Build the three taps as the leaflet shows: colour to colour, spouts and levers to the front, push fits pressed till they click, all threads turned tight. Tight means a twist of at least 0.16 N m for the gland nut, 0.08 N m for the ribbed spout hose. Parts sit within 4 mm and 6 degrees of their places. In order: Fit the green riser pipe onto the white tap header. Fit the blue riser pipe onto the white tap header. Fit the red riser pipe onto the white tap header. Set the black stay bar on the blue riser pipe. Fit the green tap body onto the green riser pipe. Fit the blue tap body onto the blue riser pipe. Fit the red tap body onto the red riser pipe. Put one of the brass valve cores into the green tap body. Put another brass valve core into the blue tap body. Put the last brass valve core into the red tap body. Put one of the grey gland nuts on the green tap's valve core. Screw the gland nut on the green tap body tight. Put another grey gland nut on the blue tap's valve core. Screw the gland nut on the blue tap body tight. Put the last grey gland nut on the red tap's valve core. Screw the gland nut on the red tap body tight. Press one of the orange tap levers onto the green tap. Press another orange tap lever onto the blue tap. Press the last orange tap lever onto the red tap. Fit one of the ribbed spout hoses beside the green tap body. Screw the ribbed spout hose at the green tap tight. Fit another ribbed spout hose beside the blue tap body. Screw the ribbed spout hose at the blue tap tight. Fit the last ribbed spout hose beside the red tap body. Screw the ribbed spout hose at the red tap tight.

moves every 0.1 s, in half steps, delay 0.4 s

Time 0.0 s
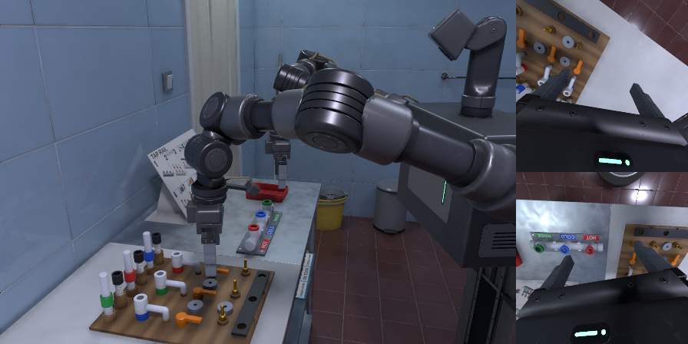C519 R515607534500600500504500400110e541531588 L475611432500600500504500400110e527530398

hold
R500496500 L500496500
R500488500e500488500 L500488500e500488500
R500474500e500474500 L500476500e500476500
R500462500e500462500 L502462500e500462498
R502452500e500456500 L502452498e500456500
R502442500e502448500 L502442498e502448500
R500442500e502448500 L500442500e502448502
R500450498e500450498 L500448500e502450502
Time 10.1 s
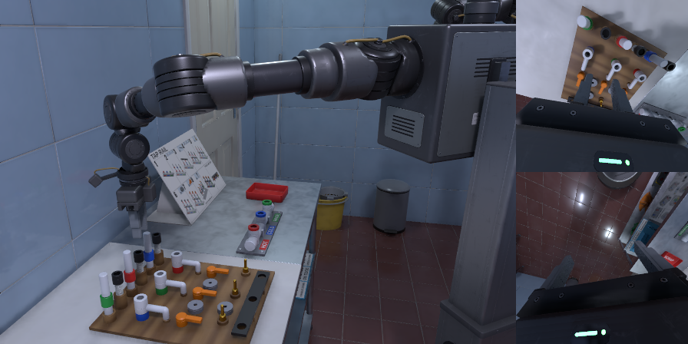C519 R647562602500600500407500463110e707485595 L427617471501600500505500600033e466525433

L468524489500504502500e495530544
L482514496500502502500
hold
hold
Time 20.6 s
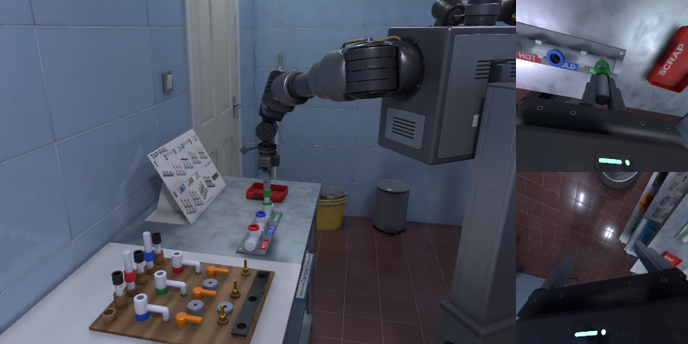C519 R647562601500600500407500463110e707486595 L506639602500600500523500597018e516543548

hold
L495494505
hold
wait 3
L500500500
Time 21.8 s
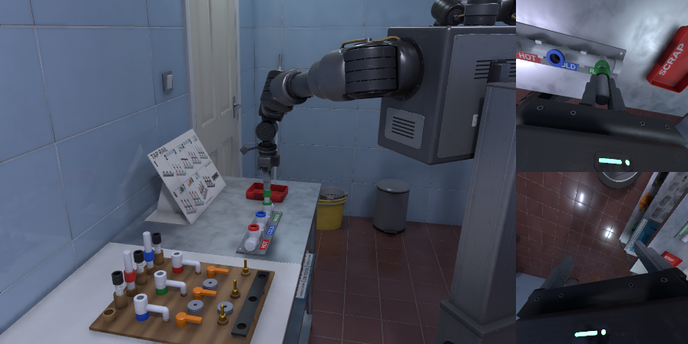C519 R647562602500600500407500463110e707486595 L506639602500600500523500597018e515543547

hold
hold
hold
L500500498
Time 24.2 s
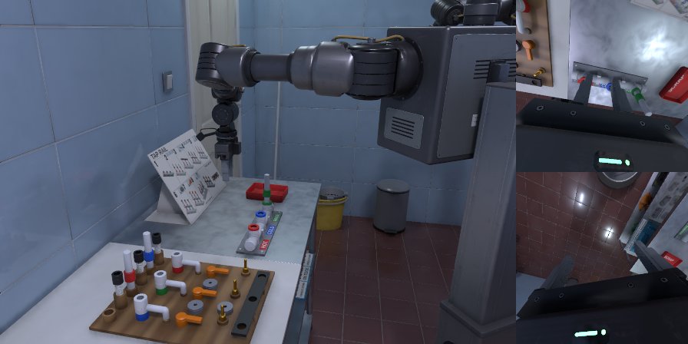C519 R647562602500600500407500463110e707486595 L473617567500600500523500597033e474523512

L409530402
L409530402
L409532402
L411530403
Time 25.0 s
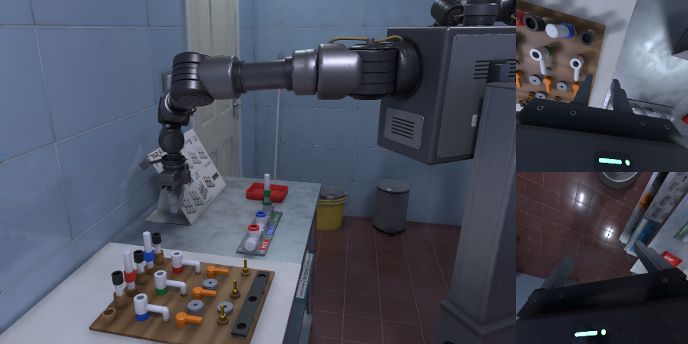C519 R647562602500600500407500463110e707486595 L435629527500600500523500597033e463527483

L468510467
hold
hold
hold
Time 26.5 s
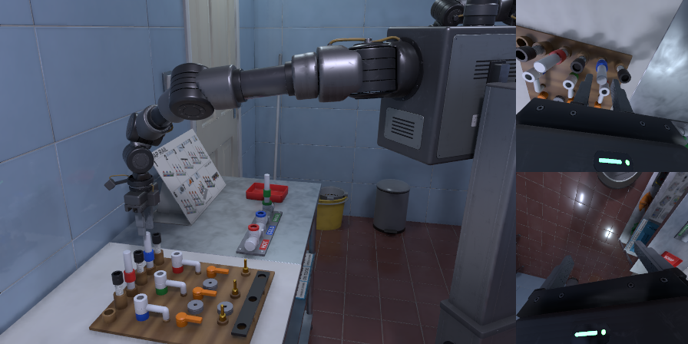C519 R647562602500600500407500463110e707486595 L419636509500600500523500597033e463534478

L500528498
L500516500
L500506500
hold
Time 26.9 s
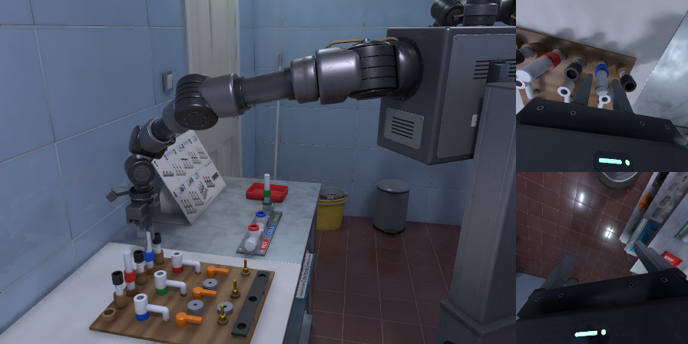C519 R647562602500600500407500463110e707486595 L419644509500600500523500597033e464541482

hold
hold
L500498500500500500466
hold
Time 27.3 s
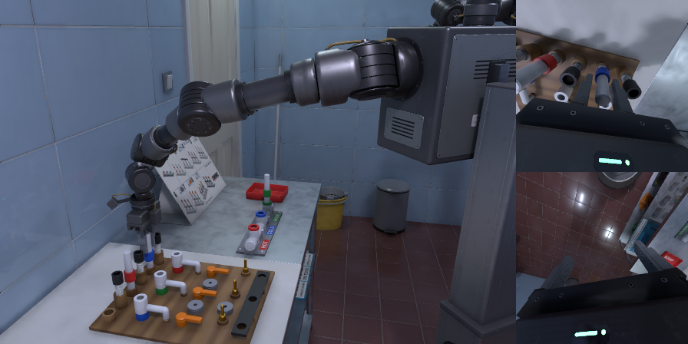C519 R647562602500600500407500463110e707486595 L419649508500600500523500597033e466544483

hold
hold
hold
hold
L500492500
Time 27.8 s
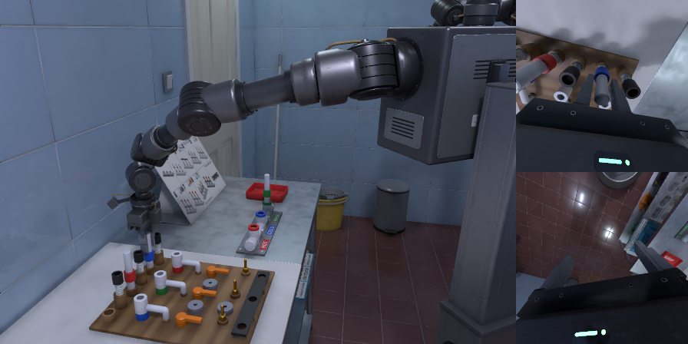C519 R647562602500600500407500463110e707486595 L419649509500600500523500597022e465544483

L500476500
L500454500
L500432500
L509418506
L523408517
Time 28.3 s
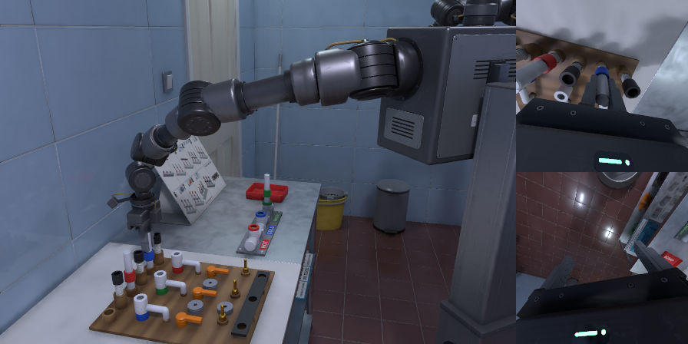C519 R647562602500600500407500463110e707486595 L419648509500600500523500597019e465544483

L540414531e492436470
L558424545
L577444562
L594464578
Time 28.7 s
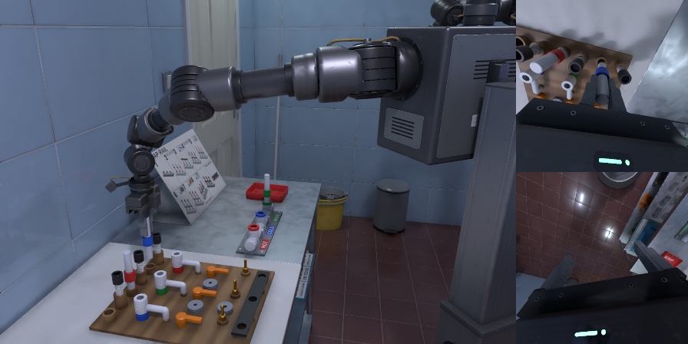C519 R647562602500600500407500463110e707486595 L420635509500600500523500597019e463535478

L604480588
L609490591
L610498589
L610504589e515500571
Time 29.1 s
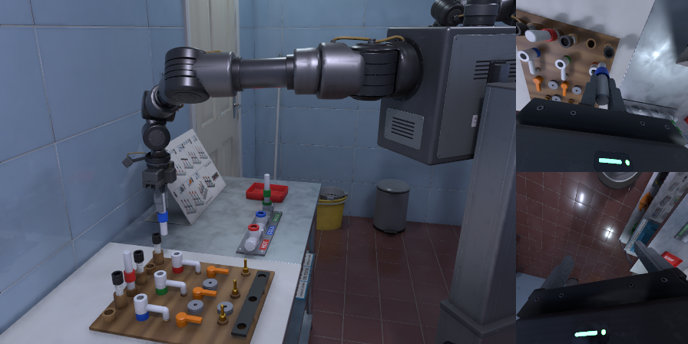C519 R647562601500600500407500463110e707486595 L432621519500600500523500597019e461524473

L610510589
L607514591
L609520591
L610522589
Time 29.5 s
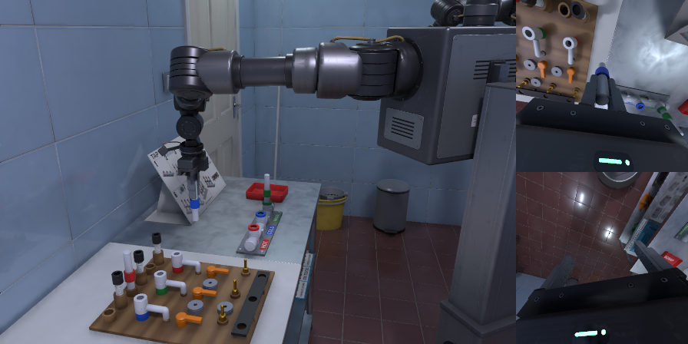C519 R647562602500600500407500463110e707486595 L453620537500600500523500597019e462523482

L606524586
L603526584e553520595
L590526575e554518583
L578524564e552518573
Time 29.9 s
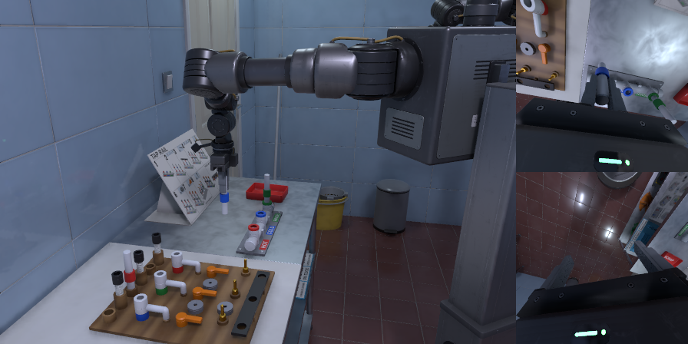C519 R647562602500600500407500463110e707486595 L474623554500600500523500597019e467525499

L559520548
L542516534502500500500
L523512517
L508506508
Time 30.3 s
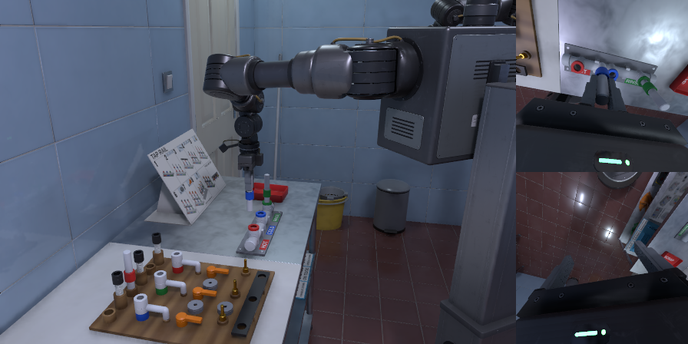C519 R647562602500600500407500463110e707486595 L491627569500600500523500597019e477530517

hold
hold
hold
hold
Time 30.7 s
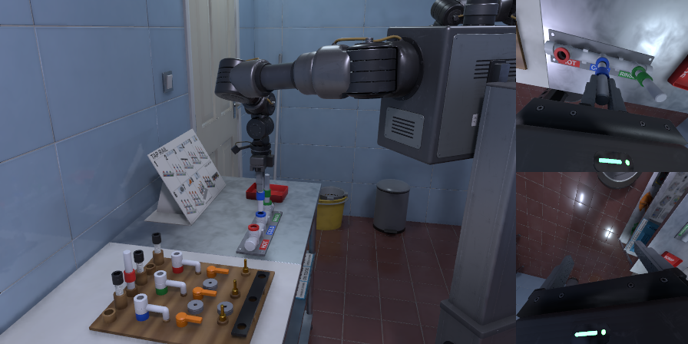C519 R647562602500600500407500463110e707486595 L500631576500600500523500597019e484533525

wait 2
L500502500
L500506500
L500510500
L498512498
L500512498
L500514498
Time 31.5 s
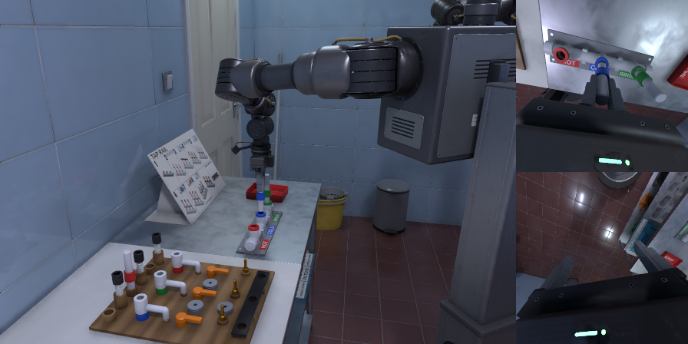C519 R647562602500600500407500463110e707486595 L500631577500600500523500597019e484533525

L500512500
L500512500
L500512500
L500512500
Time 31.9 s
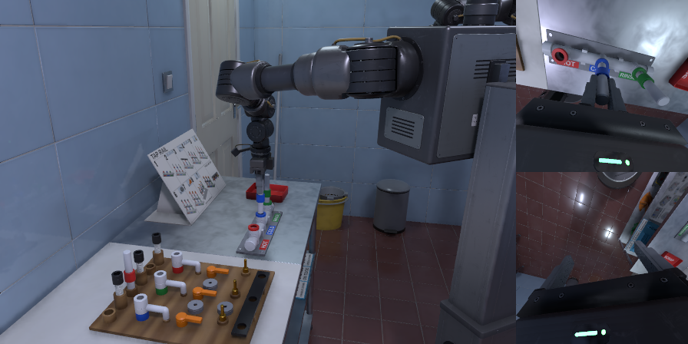C519 R647562602500600500407500463110e707486595 L500633576500600500523500597019e484534526

L500512500
L500512500
L500514500
L500512500
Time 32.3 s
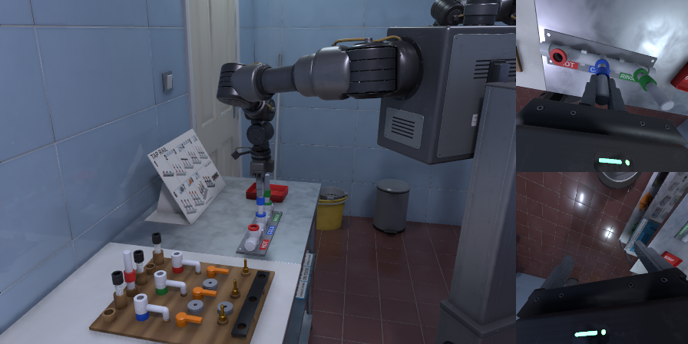C519 R647562602500600500407500463110e707486595 L500636576500600500523500597019e485536526

L500512500
L500514500
L500520500
L498524500
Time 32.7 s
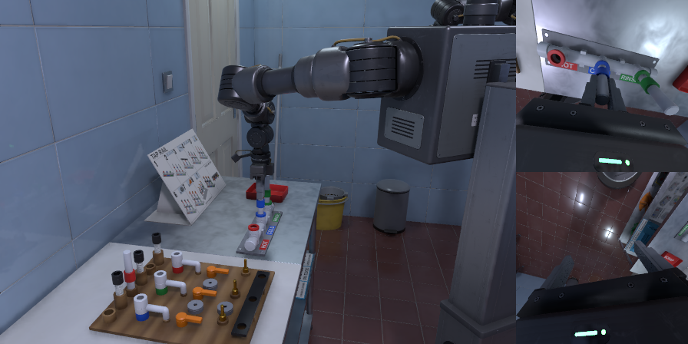C519 R647562602500600500407500463110e707486595 L500639576500600500523500597019e486538526

L498530500
L498534500
L498538500
L498504502
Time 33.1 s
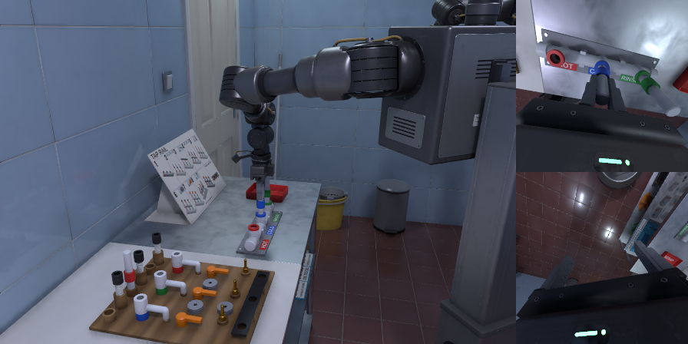C519 R648562601500600500407500463110e707486595 L500639576499600500523500597019e486538526

hold
hold
hold
hold
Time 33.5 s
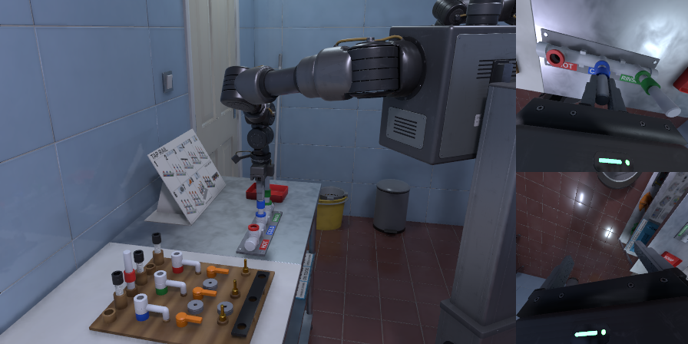C519 R648562601500600500407500463110e707486595 L500639576500600500523500597019e486539527

hold
L500504500
L500502500
L500500500
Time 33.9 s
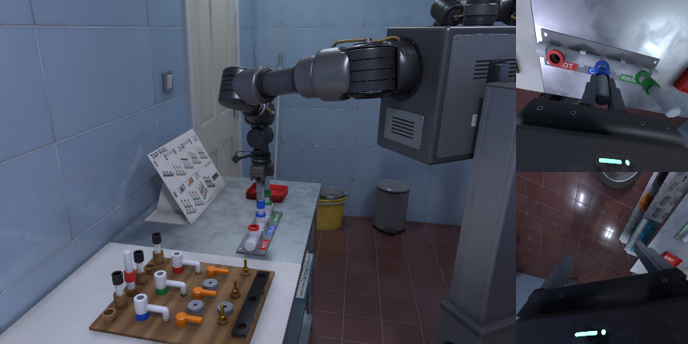C519 R647562601500600500407500463110e707486595 L500639576500600500523500597019e486539526

L500498500
L500496500
hold
hold
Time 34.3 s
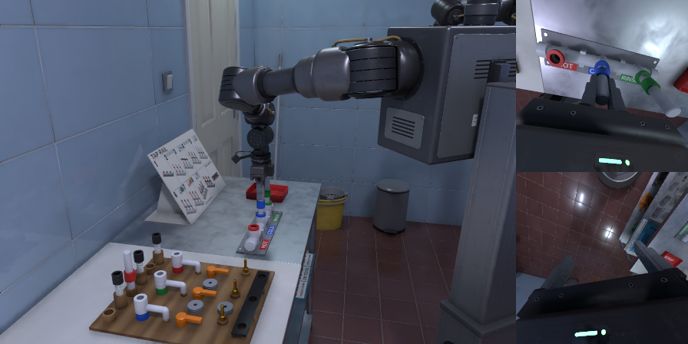C519 R647562602500600500407500463110e707486595 L500639576500600500523500597019e486538526

hold
L500496500500500500515
hold
hold
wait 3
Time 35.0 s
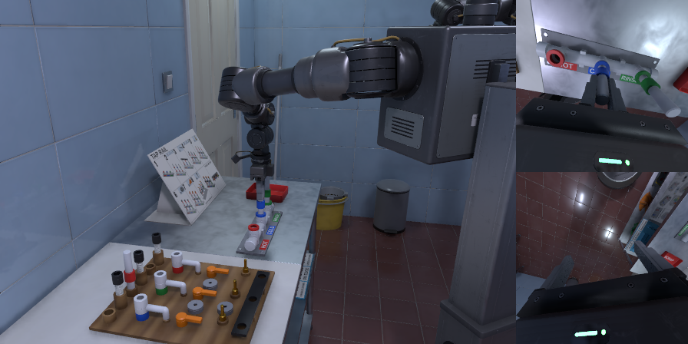C519 R647562602500600500407500463110e707486595 L500639576500600500523500597019e486538526

L498494500
L500480500
L500460500
L500442498
L493430494
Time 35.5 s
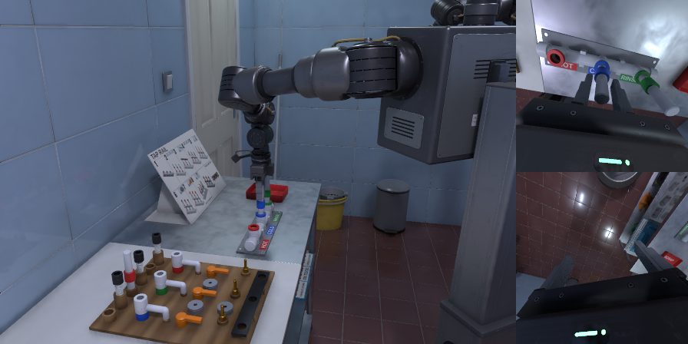C519 R647562602500600500407500463110e707486595 L500639577500600500523500597034e486538526

L482422490
L463426482
L445440472
L423460461
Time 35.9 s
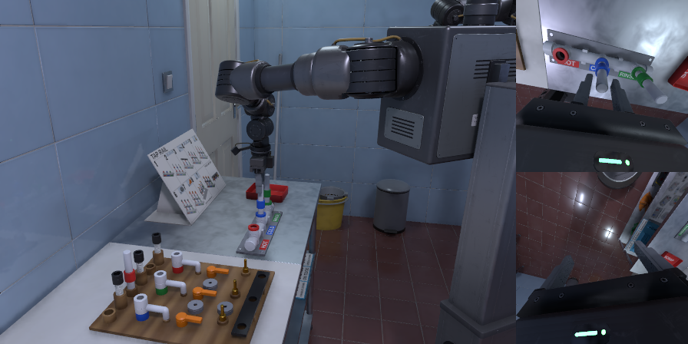C519 R647562602500600500407500463110e707486595 L500630576500600500523500597034e484534525

L403480448e458478440
L389494435e456484429
L385502428e459488426
L386508420
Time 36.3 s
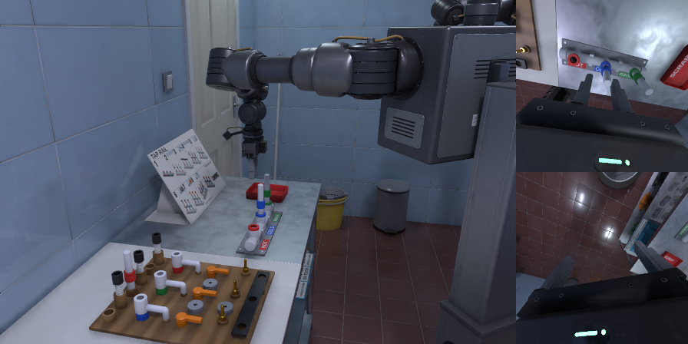C519 R647562602500600500407500463110e707486595 L492617572500600500523500597034e479526519

L390512415
L397516408
L402520403
L409522398
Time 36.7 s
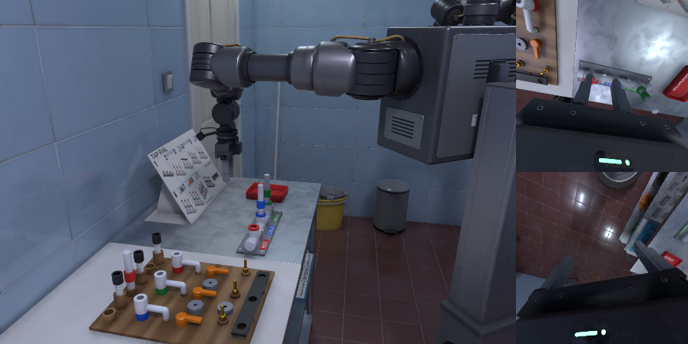C519 R647562602500600500407500463110e707486595 L474616562500600500523500597034e471522506

L415524393
L419526390
L424530389
L427530386
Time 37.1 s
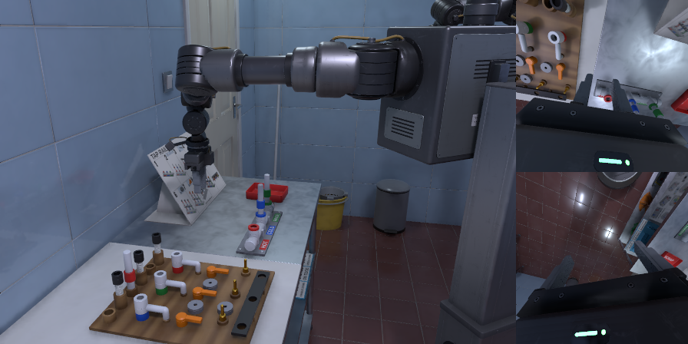C519 R647562602500600500407500463110e707486595 L451619542500600500523500597034e464523490

L427530384
L429532382
L429532384e499508459
L434530391
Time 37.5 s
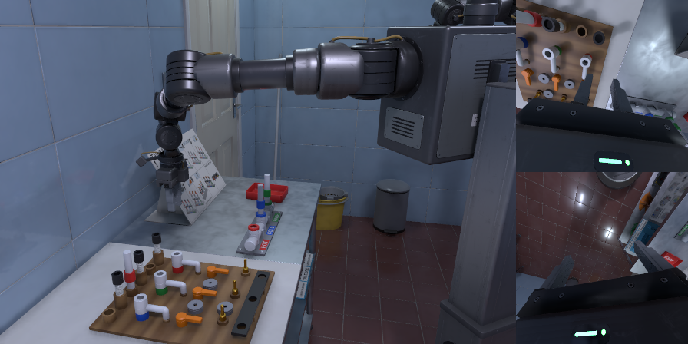C519 R647562602500600500407500463110e707486595 L437624523500600500523500597034e462525475

L443524406
L455518425
L465514443
L479508467
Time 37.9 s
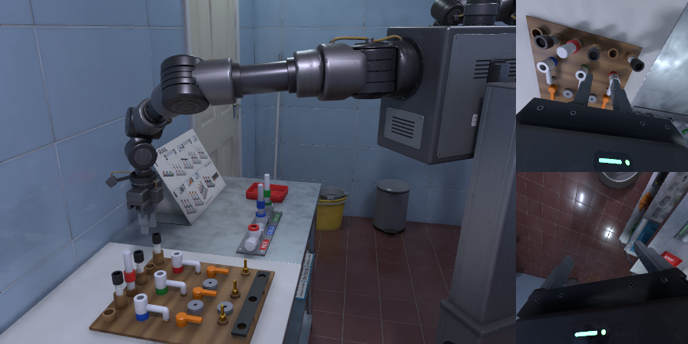C519 R647562602500600500407500463110e707486595 L423630500500600500523500597034e461528464

hold
L498500498
hold
hold
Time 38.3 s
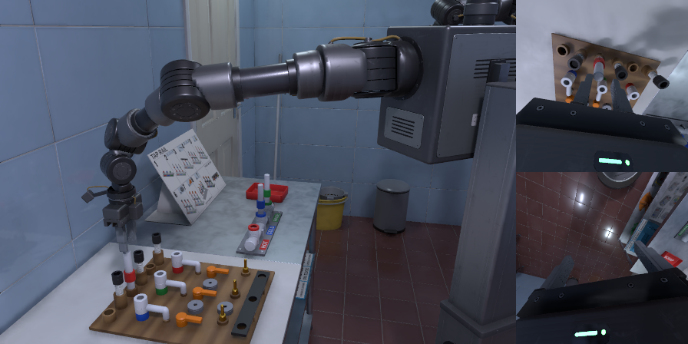C519 R647562602500600500407500463110e707486595 L413634484500600500523500597034e461531461

hold
L500510500
L502520500
L502534500
L500542502500502500500
L502548500
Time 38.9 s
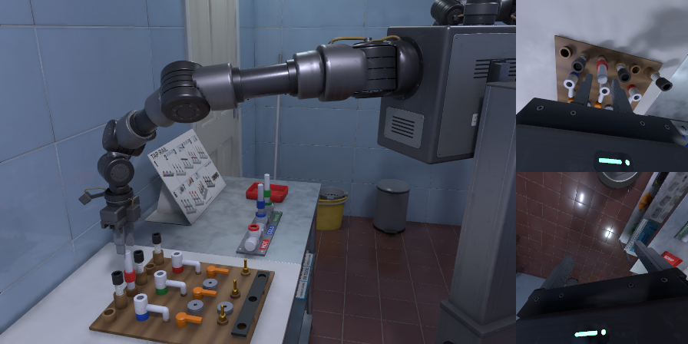C519 R647562602500600500407500463110e707486595 L413635483500600500523500597034e461531461

L502546500
L502538500
L500530500
L500516500
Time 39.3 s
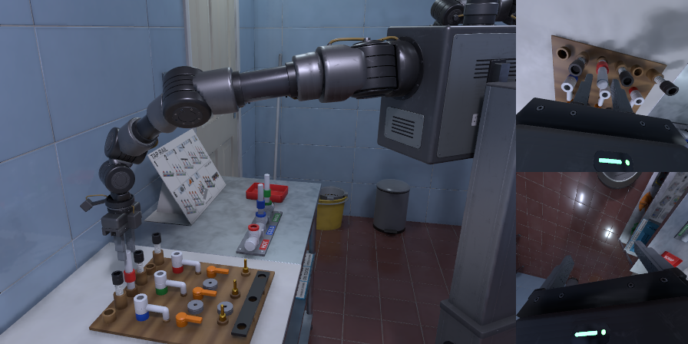C519 R647562602500600500407500463110e707486595 L413641483500600500523500597034e462535464

hold
hold
hold
hold
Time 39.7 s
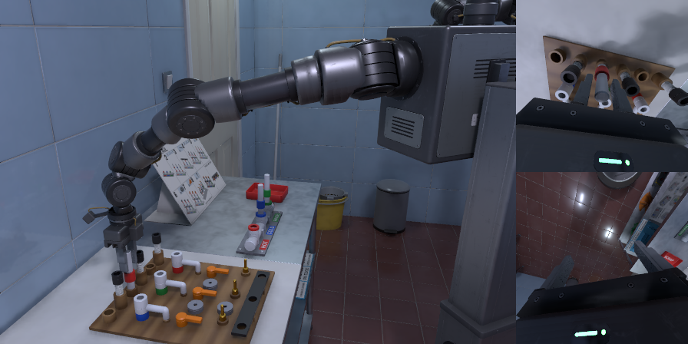C519 R647562602500600500407500463110e707486595 L413648483500600500523500597034e463541467

L500500500500500500466
hold
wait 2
L500496500
L500482500
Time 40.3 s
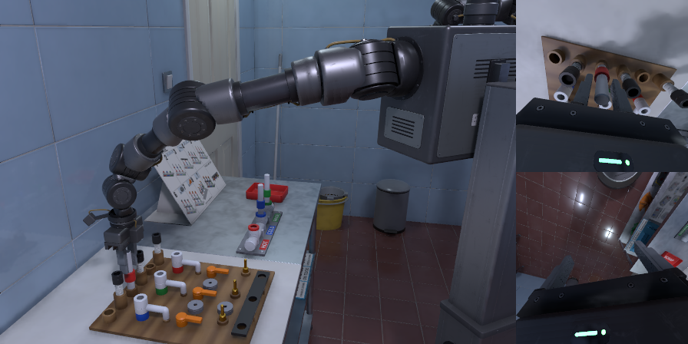C519 R647562602500600500407500463110e707486595 L413649483500600500523500597034e463542468

L500466500
L500442498
L504424501
L516412510
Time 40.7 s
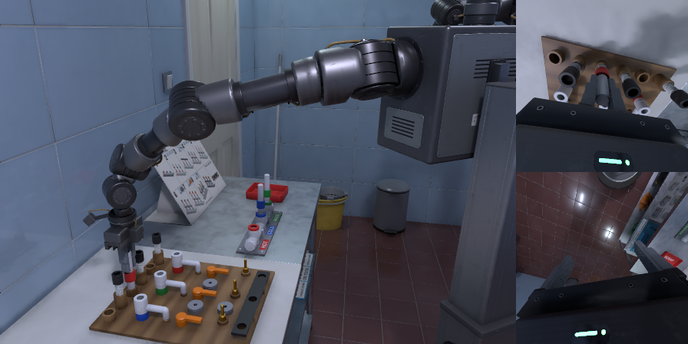C519 R647562602500600500407500463110e707486595 L413649483500600500523500597019e463542468

L531410525
L550418542
L566432555
L585456570
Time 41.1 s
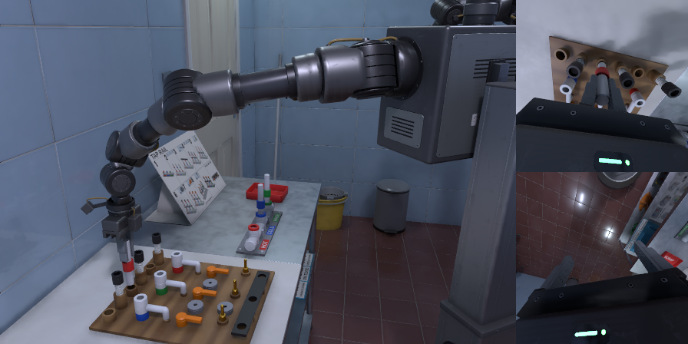C519 R647562602500600500407500463110e707486595 L413639483500600500523500597019e462534463

L599474583
L609486591e497488522
L611492594e495490540
L611500592e496496554
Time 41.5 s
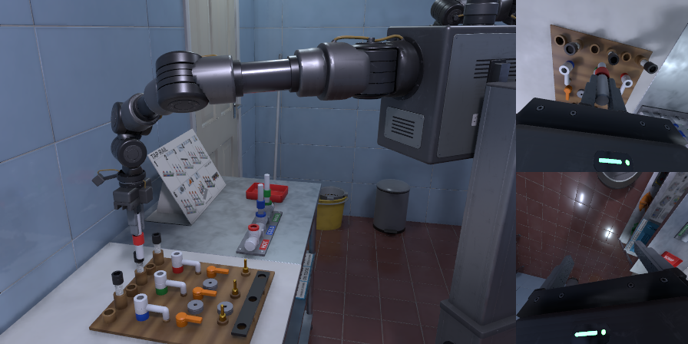C519 R647562601500600500407500463110e707486595 L421623490500600500523500597019e462525453

L611508592e497500569
L611514590
L610518589
L610520589
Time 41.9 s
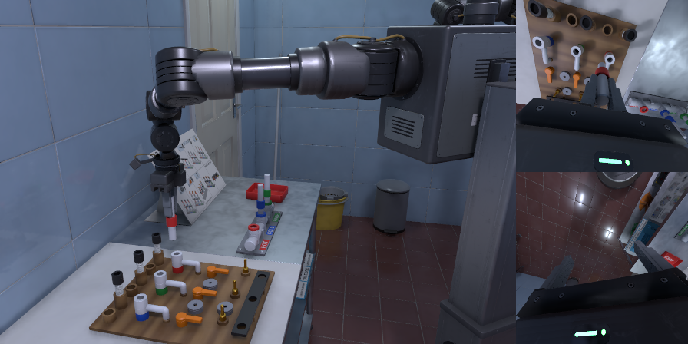C519 R647562602500600500407500463110e707485595 L441619507499600500524500597019e461523456

L608522589
L606526586e523514611
L599526583
L585526570
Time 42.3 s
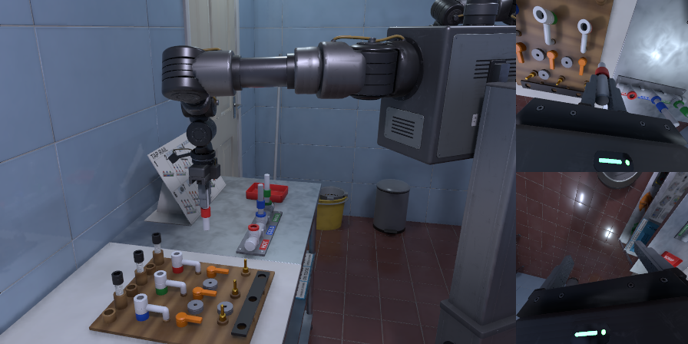C519 R647562602500600500407500463110e707486595 L460621522500600500523500597019e461523471

L568522556
L549520539
L531514525
L514508511
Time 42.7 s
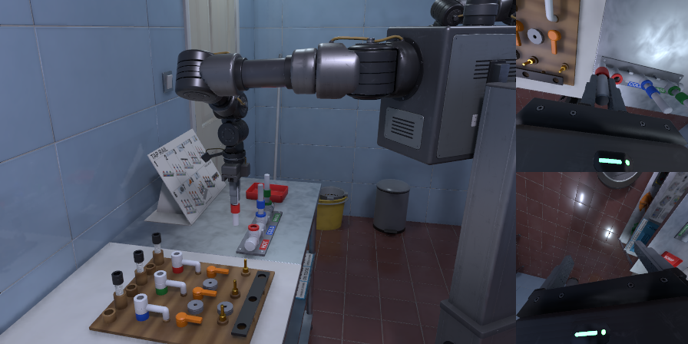C519 R647562602500600500407500463110e707486595 L483627541500600500523500597019e465526492

hold
L500500500
hold
hold
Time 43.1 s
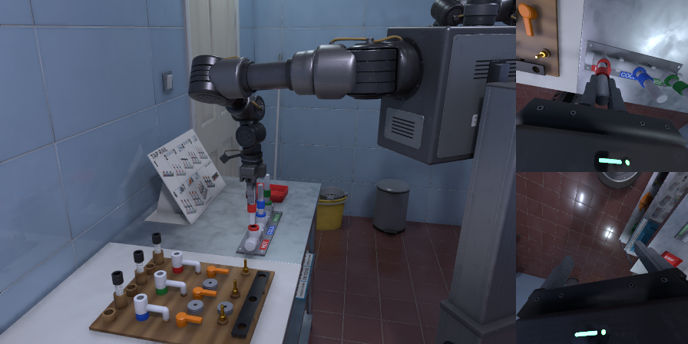C519 R647562602500600500407500463110e707486595 L494631550500600500523500597019e470530504

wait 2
L500502498
L500508500
L500512500
L500512500
L500512500
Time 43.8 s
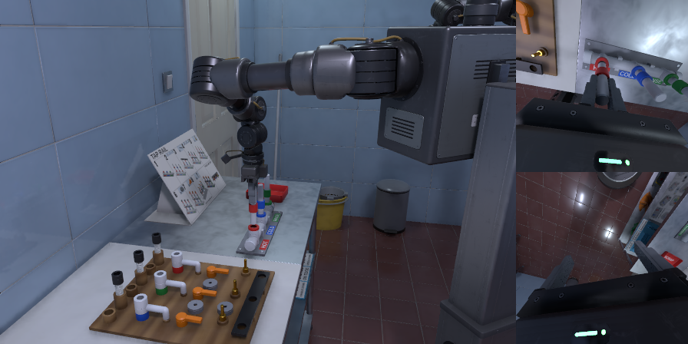C519 R647562602500600500407500463110e707486595 L494631551500600500523500597019e470530505

L500512500
L500512500
L500512500
L500512500
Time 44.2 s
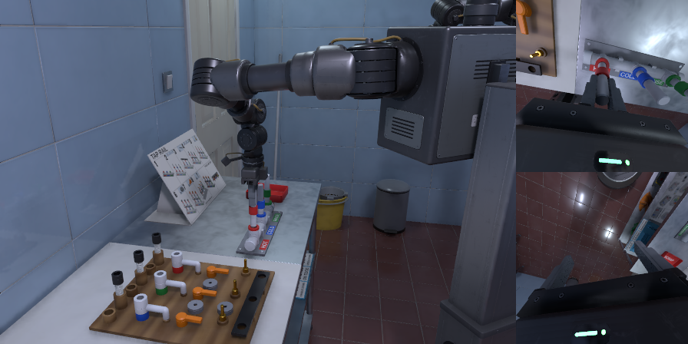C519 R647562602500600500407500463110e707486595 L494633551500600500523500597019e470532505

L500512500
L500512500
L500512500
L500512500
